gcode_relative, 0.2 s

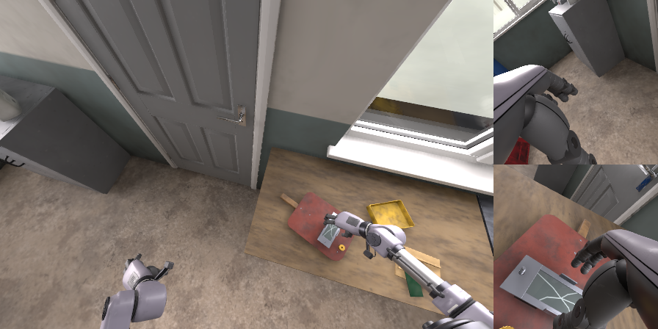R 242 -429 81, 0 1 -100, 82 57 0, 70, tips 15 5 124, 24 89 125, 5 89 125, -11 40 66, -27 37 60. L 294 325 179, 13 1 -99, -61 -79 -9, 96, tips 15 12 123, 26 -105 124, 5 -106 125, -16 -106 122, -40 -102 103. Base. Head -15 63. Camera 221 -16 953, 44 -12 -89, -26 -97 0

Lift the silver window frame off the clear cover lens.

T1 G91 G1 X0.1 Y-0.1 Z-3.4 A-0.2 B-0.1 C0.2 S69.4
